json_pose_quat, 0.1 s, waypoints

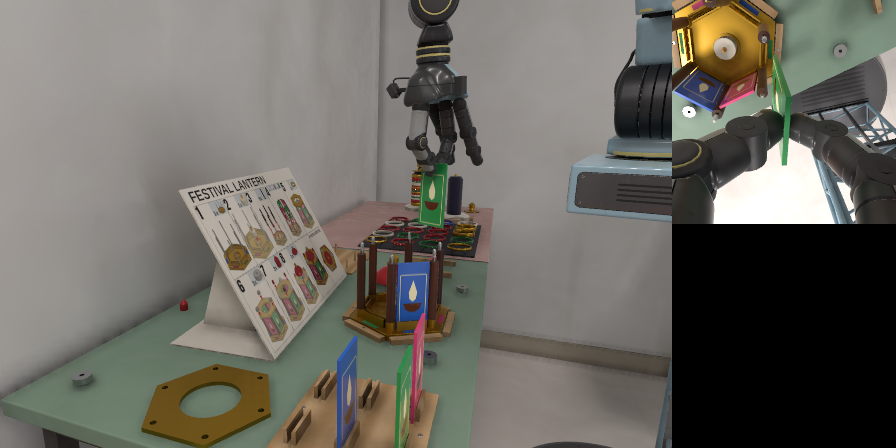R 403 241 294, -2 -9 -100, -25 -97 9, 0, tips 0 -11 175, 30 95 176, 0 10 177, -30 101 174. Camera 88 1027 357, 55 -81 -21, -82 -57 0
{"arm": {"position": [0.403, 0.241, 0.294], "rotation": [0.044, 0.991, -0.124, -0.007], "gripper": 0.000, "thumb": [0.000, -0.011, 0.175], "index": [0.030, 0.095, 0.176], "middle": [0.000, 0.010, 0.177], "ring": [-0.030, 0.101, 0.174]}}

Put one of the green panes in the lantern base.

{"arm": {"position": [0.403, 0.235, 0.205], "rotation": [0.049, 0.993, -0.106, -0.005], "gripper": 0.001, "thumb": [0.000, 0.001, 0.170], "middle": [0.000, -0.008, 0.168], "ring": [-0.030, 0.107, 0.170]}}
